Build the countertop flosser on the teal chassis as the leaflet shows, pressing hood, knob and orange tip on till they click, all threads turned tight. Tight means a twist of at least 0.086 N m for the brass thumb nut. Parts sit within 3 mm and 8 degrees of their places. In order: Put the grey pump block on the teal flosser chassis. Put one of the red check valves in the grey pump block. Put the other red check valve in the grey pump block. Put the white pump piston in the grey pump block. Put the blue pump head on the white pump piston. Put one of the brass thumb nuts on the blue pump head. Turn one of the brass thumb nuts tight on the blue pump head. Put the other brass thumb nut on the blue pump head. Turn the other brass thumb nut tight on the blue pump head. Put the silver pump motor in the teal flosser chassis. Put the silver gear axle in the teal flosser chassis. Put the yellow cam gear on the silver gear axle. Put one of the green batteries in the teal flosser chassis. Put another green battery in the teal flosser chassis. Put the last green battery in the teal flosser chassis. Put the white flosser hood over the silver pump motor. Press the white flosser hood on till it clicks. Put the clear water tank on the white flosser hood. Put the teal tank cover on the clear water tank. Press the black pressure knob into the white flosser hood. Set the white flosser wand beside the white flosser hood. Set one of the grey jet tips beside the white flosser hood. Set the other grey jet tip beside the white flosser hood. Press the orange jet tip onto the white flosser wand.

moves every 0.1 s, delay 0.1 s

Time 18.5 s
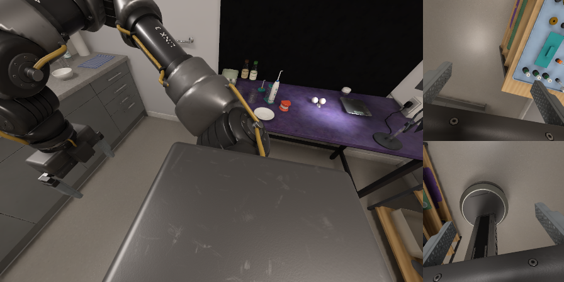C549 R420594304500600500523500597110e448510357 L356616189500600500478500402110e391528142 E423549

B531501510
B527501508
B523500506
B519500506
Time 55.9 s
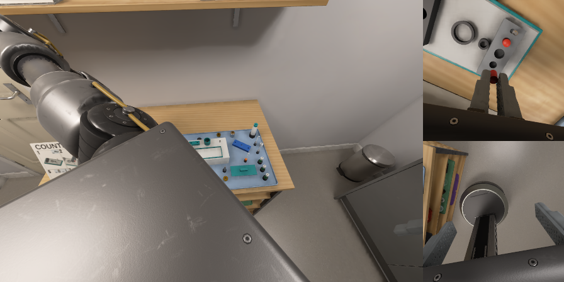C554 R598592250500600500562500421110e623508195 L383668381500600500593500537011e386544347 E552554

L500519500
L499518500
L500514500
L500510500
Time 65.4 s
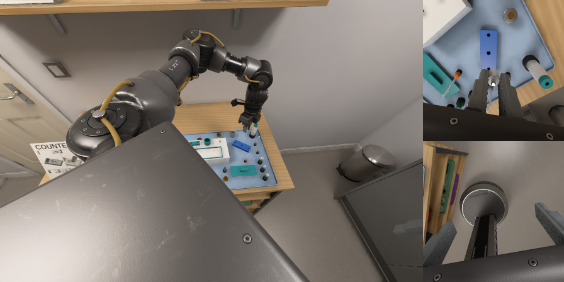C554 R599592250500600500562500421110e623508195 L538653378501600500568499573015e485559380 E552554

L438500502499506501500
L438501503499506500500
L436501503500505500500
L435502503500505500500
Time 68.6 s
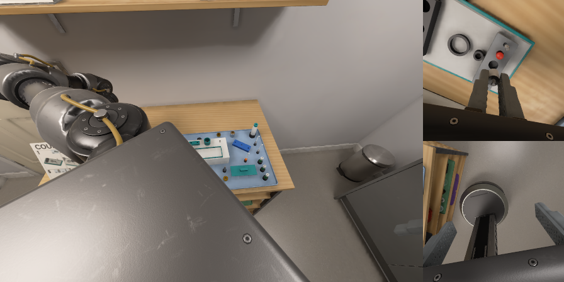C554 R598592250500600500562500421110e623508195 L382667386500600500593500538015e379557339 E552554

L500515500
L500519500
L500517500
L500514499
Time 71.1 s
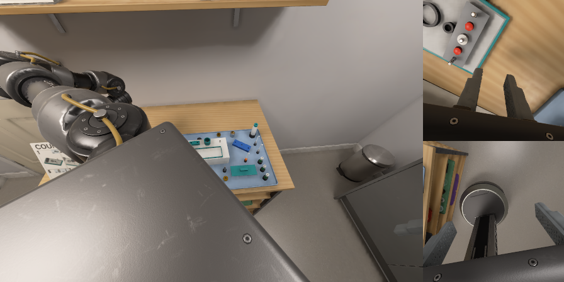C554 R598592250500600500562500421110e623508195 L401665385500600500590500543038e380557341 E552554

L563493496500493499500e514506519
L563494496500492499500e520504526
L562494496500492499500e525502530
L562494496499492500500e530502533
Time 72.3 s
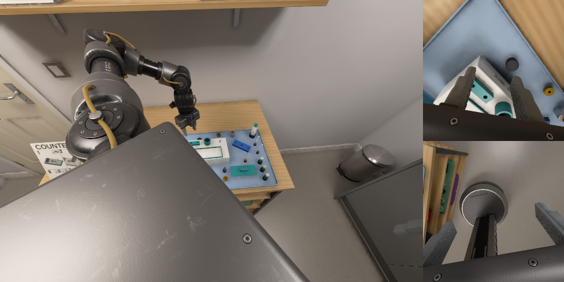C554 R599592250500600500562500421110e623508195 L472659380500600500573500568049e417558374 E552554

L563498496500492500500e562495521
L562498496500492500500
L562498496500493500500
L562499495500493500500
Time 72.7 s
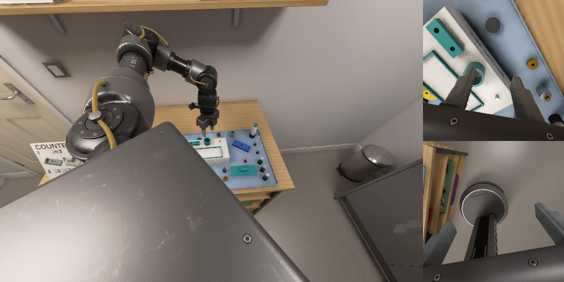C554 R598592250500600500562500421110e623508195 L495658379500600500566500575049e441557382 E552554

L563500496500493499500
L561500496500493499500
L557502497500493500500
L551506496500493500500
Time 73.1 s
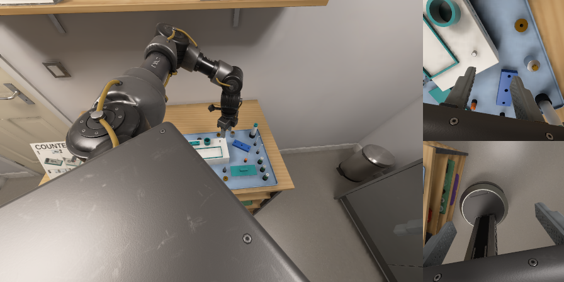C554 R598592250500600500562500421110e623508195 L518658377500600500559500581049e464558384 E552554

L545511497500494500500e546508492
L536519497500495499500e538512492
L528525499501497499500
L519533499501497500500
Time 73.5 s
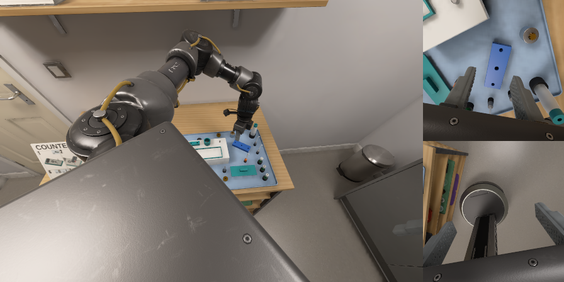C554 R598592250500600500562500421110e623508195 L535664376500600499552501585049e482561381 E552554

L513535499
L507533499
L503524500500500499500
L500513501
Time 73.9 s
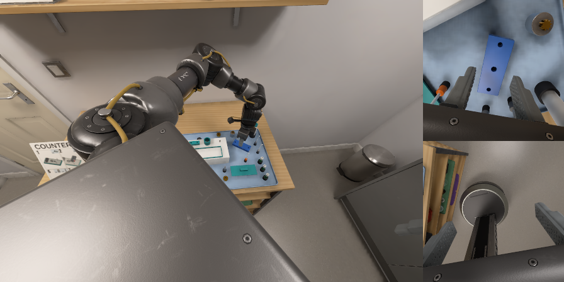C554 R598592250500600500562500421110e623508195 L539676376499600500551501586049e490569377 E552554

L499505500
hold
hold
hold
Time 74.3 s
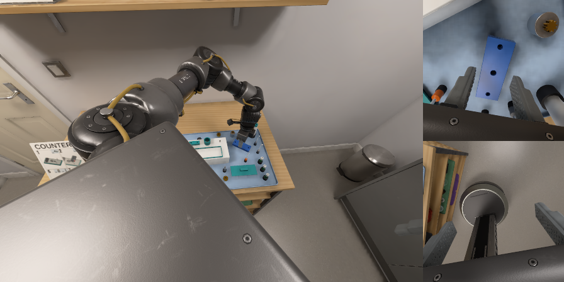C554 R599592250500600500562500421110e623508195 L539678376500600500551500586049e490571377 E552554

L501507500
L501515500
L500519499
L500516499
L500509500
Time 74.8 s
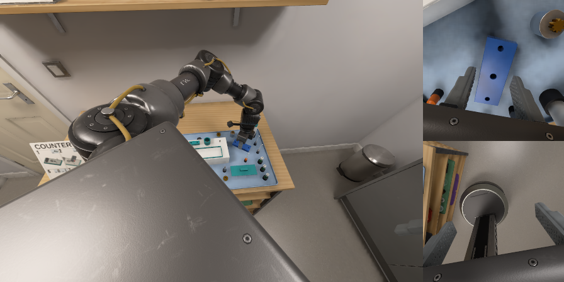C554 R598592250500600500562500421110e623508195 L540682376500600500551500586049e491574376 E552554

hold
hold
L500499500500500500483
L500500500
hold
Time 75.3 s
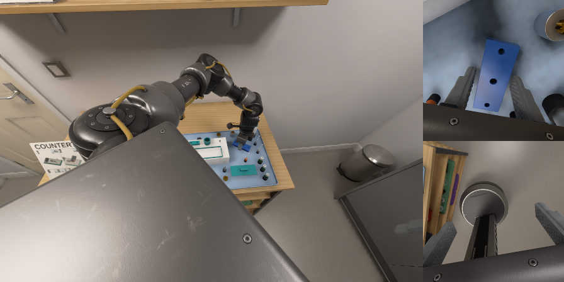C554 R598592250500600500562500421110e623508195 L540684376500600500551500586049e492576376 E552554

hold
hold
hold
hold
L500500500500500500490
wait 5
L500489500
L500477500e496482505
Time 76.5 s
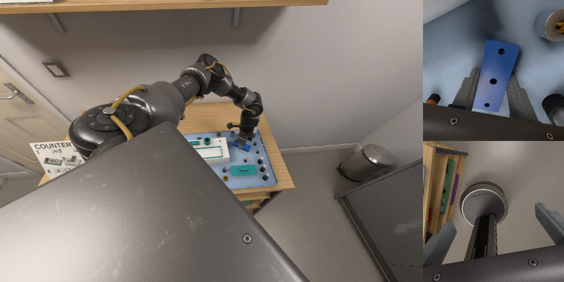C554 R598592250500600500562500421110e623508195 L540684376500600500551500586037e492576376 E552554

L500461500e493471508
L498453499
L493452500
L488457501500501500500
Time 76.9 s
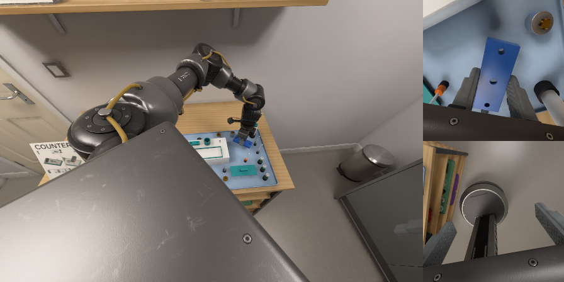C554 R598592250500600500562500421110e623508195 L539673376500600500551500586037e489568378 E552554

L480465501500503500500
L473472502500504501500
L464481502500506501500
L456486503500507501500
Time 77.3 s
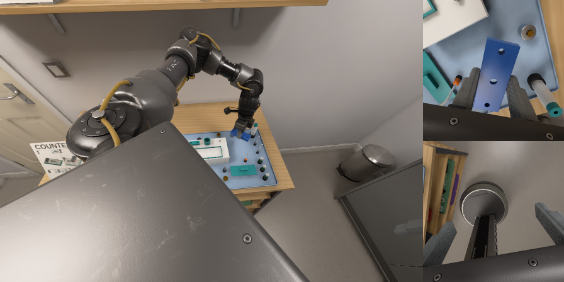C554 R598592250500600500562500421110e623508195 L533658376501600500553499585037e480559382 E552554

L448493503499509500500
L441497503499510500500e444493504
L437500503500511500500
L437500504500511500500
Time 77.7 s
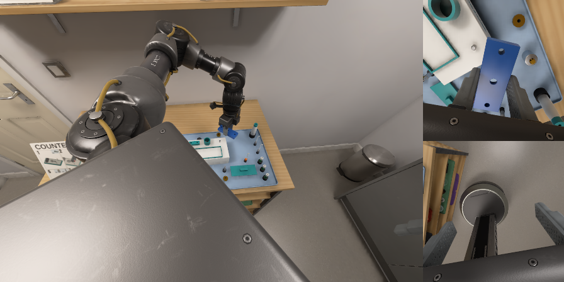C554 R598592250500600500562500421110e623508195 L514655378500600500562500578037e462556384 E552554

L438500504500511500500
L438500504500511500500
L438501503500511500500
L437502503500511501500
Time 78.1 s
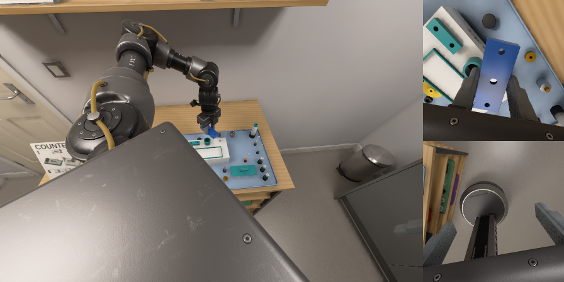C554 R598592250500600500562500421110e623508195 L491655379501600500573500568037e438555381 E552554

L437503503500511501500
L437503504500511500500
L437504503500510500500
L437504503500510500500
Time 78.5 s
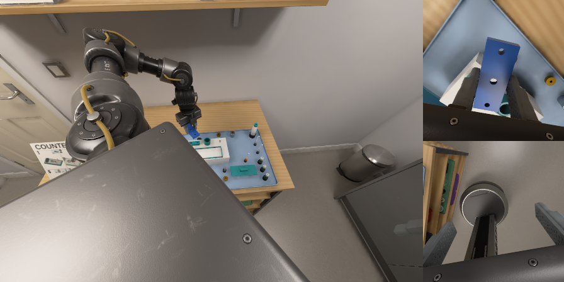C554 R598592250500600500562500421110e623508195 L468656381500600500582500557037e415557372 E552554

L437505503500511501500
L439505504500511500500e456506462
L439505504500511500500e460506462
L439506504501511500500e465505463
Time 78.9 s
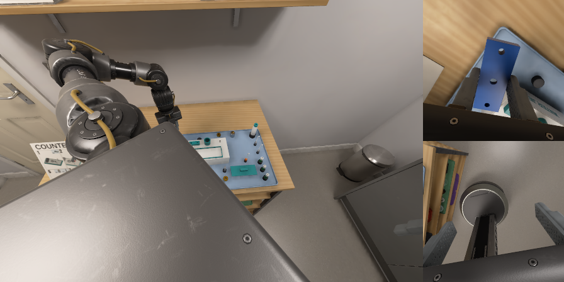C554 R599592250500600500562500421110e623508195 L444658382500600499589500545037e396559359 E552554

L438506504501511501500e470502465
L438506504500511501500e476501470
L438506504500511500500
L439507504500511500500
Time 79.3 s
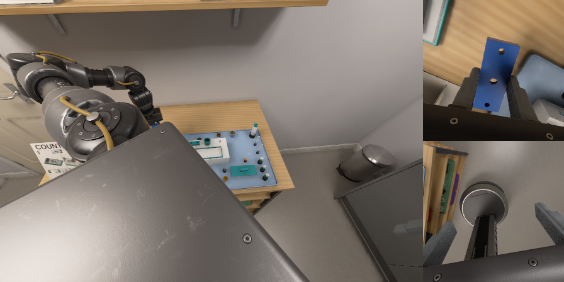C554 R599592250500600500562500421110e623508195 L420660384500600500595500532037e384560346 E552554

L438507503501511500500
L440507504501511501500e491496486
L442510503501509501500e494499491
L450512503500506500500e498503496
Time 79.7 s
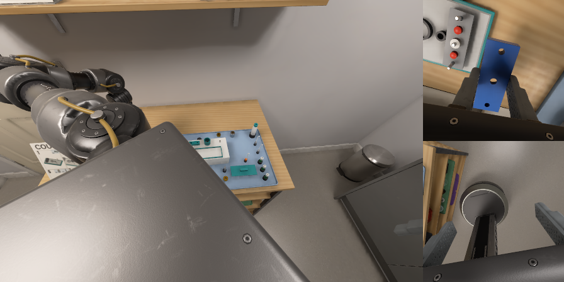C554 R598592250500600500562500421110e623508195 L397663385500600500598500518037e379558338 E552554

L465514502500504500500
L481514501
L494509501
hold
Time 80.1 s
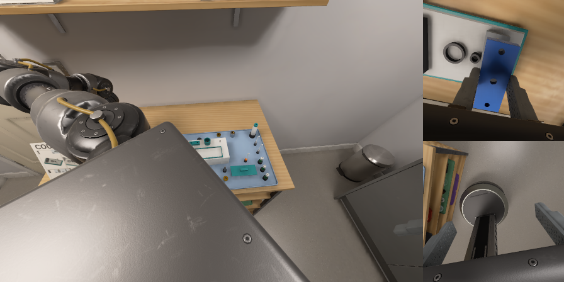C554 R599592250500600500562500421110e623508195 L383668386501600499599500512037e379560338 E552554

hold
hold
hold
L500504499
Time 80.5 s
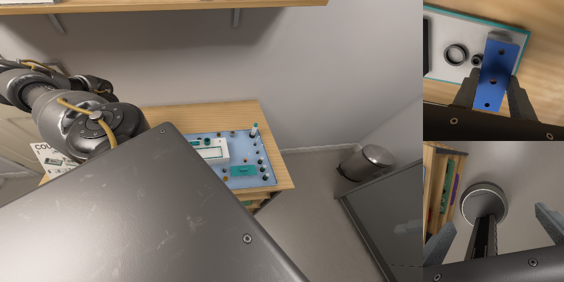C554 R598592250500600500562500421110e623508195 L382669386500600500599500512037e379560338 E552554

L500507500
L500509500
L500508501
hold
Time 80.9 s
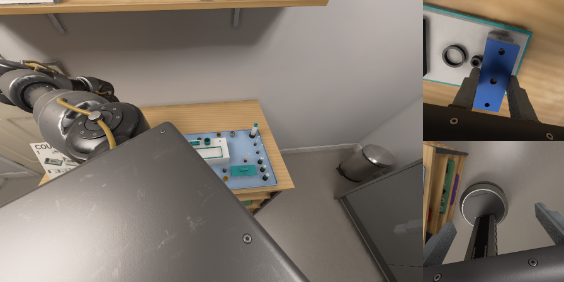C554 R598592250500600500562500421110e623508195 L382671386500600500599500512037e380561339 E552554

hold
hold
L500500499
hold
L500503499
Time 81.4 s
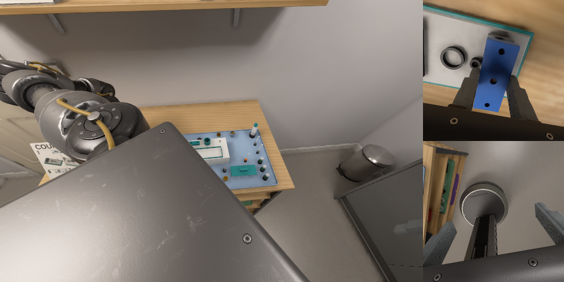C554 R598592250500600500562500421110e623508195 L382673386500600500599500512037e380562340 E552554

L500509500
L500512500
L501512500
L500511500
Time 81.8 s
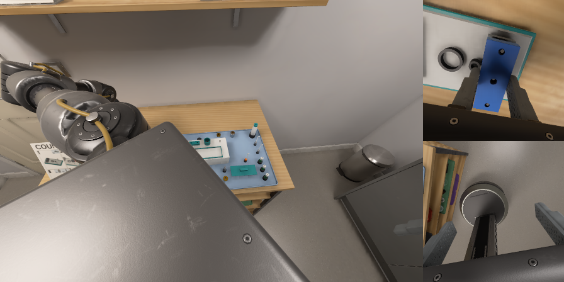C554 R598592250500600500562500421110e623508195 L382675387500600500599500512038e381563341 E552554

hold
L500511500
hold
hold
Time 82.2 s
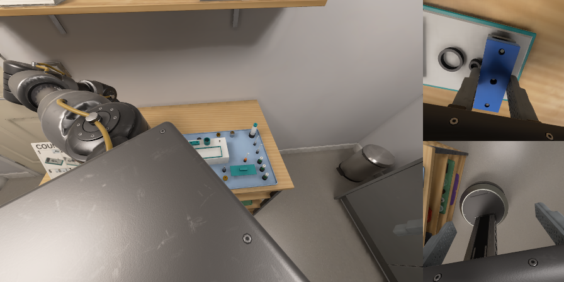C554 R598592250500600500562500421110e622508196 L381675387500600500599500512037e381563343 E552554

L500504500
L500497500
L500496500
hold
hold
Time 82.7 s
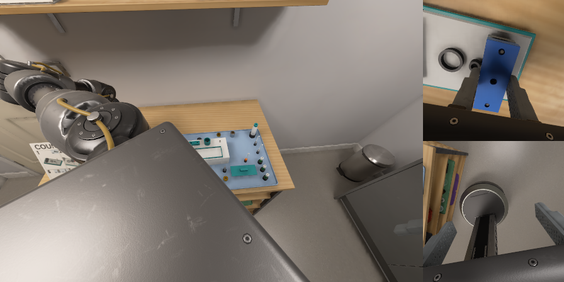C554 R599592250500600500562500421110e623508194 L382674386500600500599500512037e381562340 E552554

L501497499
hold
L500499500
L500497500
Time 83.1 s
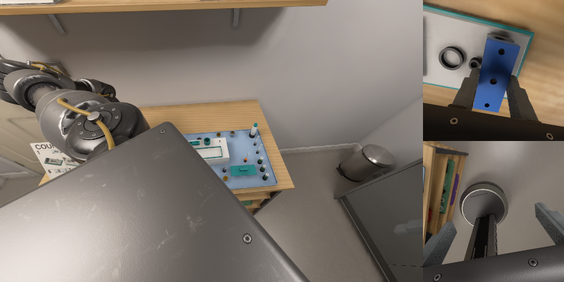C554 R598592250500600500562500421110e623508195 L382673386500600500599500512037e380562341 E552554

L500496500
hold
hold
hold
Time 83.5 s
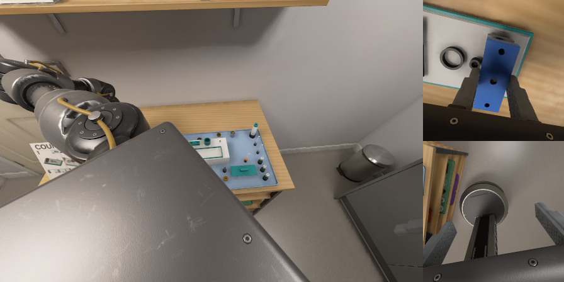C554 R599592250500600500562500421110e623508195 L382673386500600500599500512037e380561340 E552554

L500500500
L500501500
L500506500e501505500
L500511500e502510501
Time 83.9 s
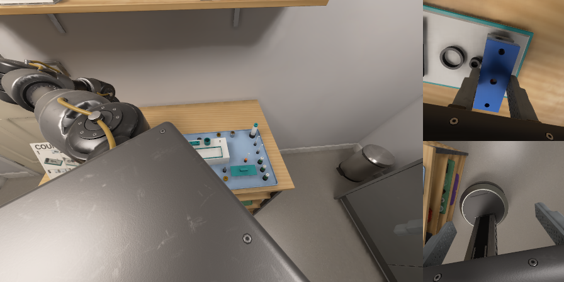C554 R598592250500600500562500421110e623508195 L382673386500600500599500512037e380561340 E552554

L500513500e503510502
L500511500e503506503
hold
hold
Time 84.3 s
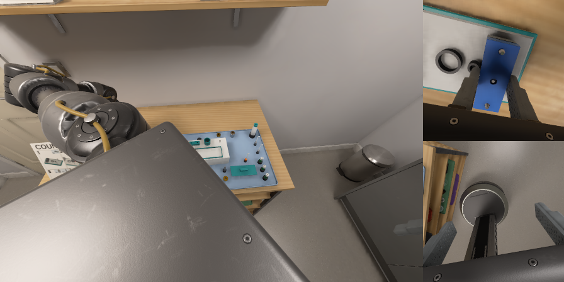C554 R598592250500600500562500421110e623508195 L382677386500600500599500512037e381565341 E552554

hold
L500500499
hold
hold
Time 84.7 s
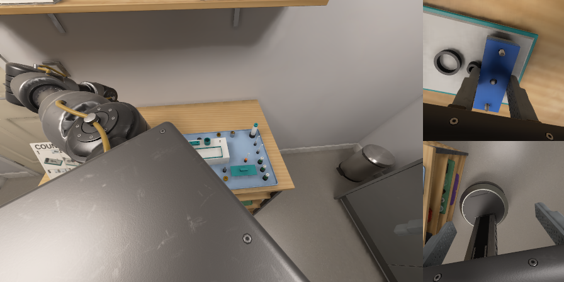C554 R598592250500600500562500421110e623508195 L382677386500600500599500512037e381565341 E552554

L500500500500500500512
hold
hold
hold
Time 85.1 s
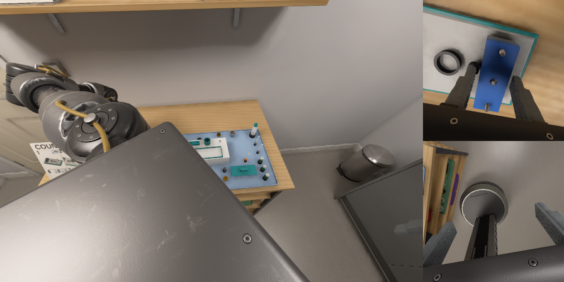C554 R599592250500600500562500421110e623508195 L382677386500600500599500512049e381565341 E552554

L500494500
L501484500
L503473500
L507466500
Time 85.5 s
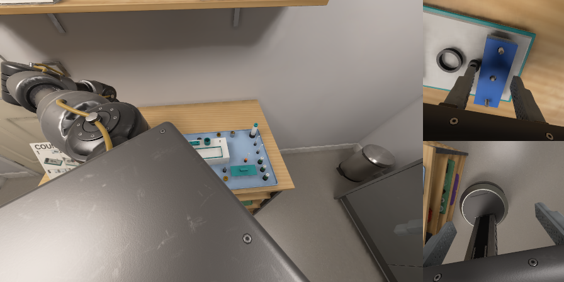C554 R598592250500600500562500421110e623508195 L382674386500600500599500512049e381563340 E552554

L514466500500500500487
L523471501
L533480503e500497499
L542488504
